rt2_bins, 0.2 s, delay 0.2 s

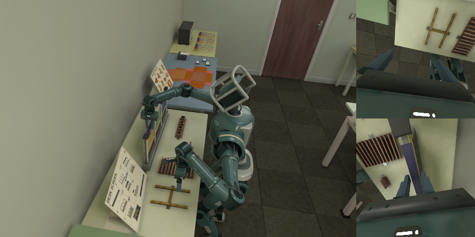R 555 -56 286, 0 0 -100, 100 0 0, 29. L 269 420 353, 0 0 -100, 0 -100 0, 110. Base. Camera 192 1264 1342, 11 -81 -58, -98 -17 5

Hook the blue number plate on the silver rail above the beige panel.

0 128 128 136 128 128 128 180 128 128 128 128 128 128 0 128 128 128
